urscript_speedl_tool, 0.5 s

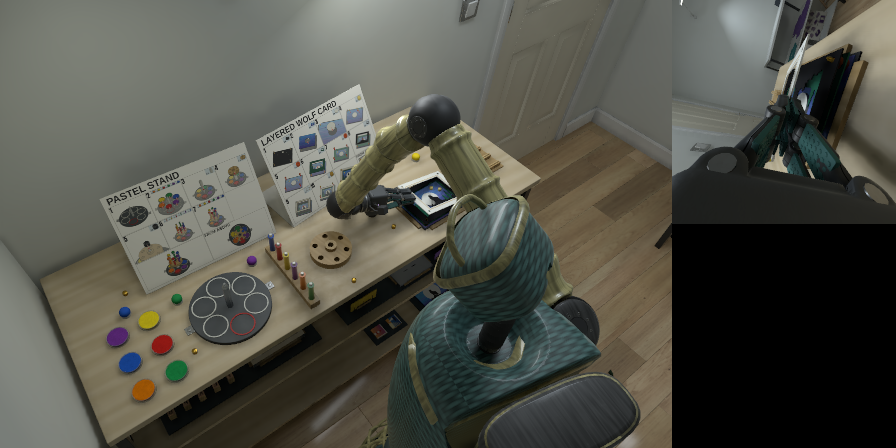R 230 1190 1139, 92 19 34, -16 98 -11, 1. Base. Camera 1257, 0 76 65, 100 0 0

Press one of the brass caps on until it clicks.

speedl(in_tool([0.003, 0.027, -0.017, -0.50, -0.01, -0.12]), a=5)
rq_move(223)
set_base([0.000, 0.000, 0.000])
